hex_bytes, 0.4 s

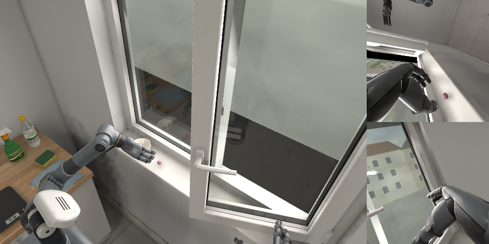R 201 736 352, 1 34 94, 92 -37 13, 96, tips 17 -13 122, 29 106 123, 6 107 125, -18 107 121. L -183 1027 880, 49 77 41, -73 10 68, 46, tips 17 -16 124, 26 -78 124, 6 -78 125, -15 -78 121. Camera 1127, 0 68 74, 100 0 0

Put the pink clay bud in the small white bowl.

8008008018008008000008008008008008008008008008008008008007FC7C295F7DC801853869800800800800800800800800800800800800
